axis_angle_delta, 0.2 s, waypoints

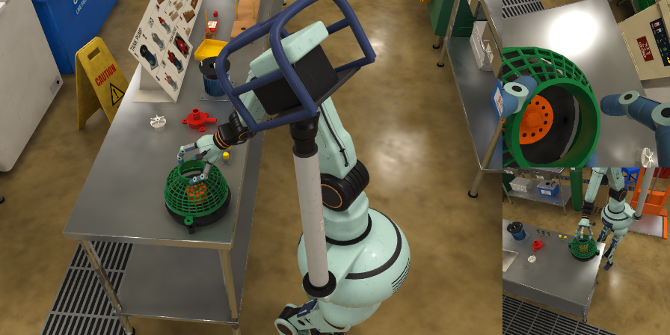R 472 108 1000, 60 46 -65, 78 -51 36, 76, tips 0 -59 146, 21 12 142, -47 31 146. Base. Camera -429 855 2169, 45 -53 -72, -80 -60 -5

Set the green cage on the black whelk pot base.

position: -0.1 -0.1 -1.7; rotation: 0.47 0.84 -0.26 0.1; gripper: 6.1; thumb: 0.0 2.1 -0.1; index: 0.0 0.0 0.0; middle: 1.9 -2.6 -0.5
base: 0.0 0.0 0.0
